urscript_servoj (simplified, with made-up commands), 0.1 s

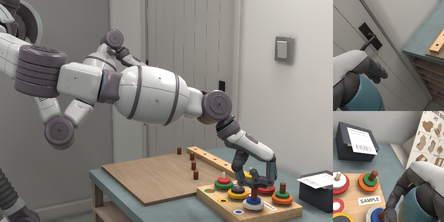R joints 98 55 -91 66 -116 46 -140, 893 -549 90, 0 -1 -100, 96 -29 0, 0, tips 24 48 133, 28 65 134, 9 55 93. L joints 44 -23 17 138 -19 -115 -32, 560 218 207, 1 0 -100, -100 0 -1, 119, tips 21 13 152, 30 -130 154, 6 -130 154. Torso joints 494. Base. Camera 634 -1710 571, 2 97 -22, 100 -2 0
right: servoj([1.7175, 0.9622, -1.5894, 1.1523, -2.0196, 0.7951, -2.4456])
right: rq_move(255)
right: set_thumb([0.024, 0.048, 0.133])
right: set_index([0.028, 0.065, 0.134])
right: set_middle([0.009, 0.055, 0.093])
left: servoj([0.7599, -0.4093, 0.2930, 2.4172, -0.3351, -2.0123, -0.5532])
left: rq_move(0)
left: set_thumb([0.021, 0.013, 0.152])
left: set_index([0.030, -0.130, 0.154])
left: set_middle([0.006, -0.130, 0.154])
set_torso([0.494])
set_base([0.000, 0.000, 0.0000])

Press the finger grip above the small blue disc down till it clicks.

right: servoj([1.6885, 0.9412, -1.5929, 1.1122, -2.0168, 0.7636, -2.4539])
right: set_thumb([0.024, 0.047, 0.133])
right: set_index([0.028, 0.065, 0.135])
right: set_middle([0.009, 0.055, 0.092])
left: servoj([0.7634, -0.4101, 0.2874, 2.4079, -0.3410, -2.0080, -0.5492])
set_torso([0.493])
set_base([0.000, 0.000, 0.0001])
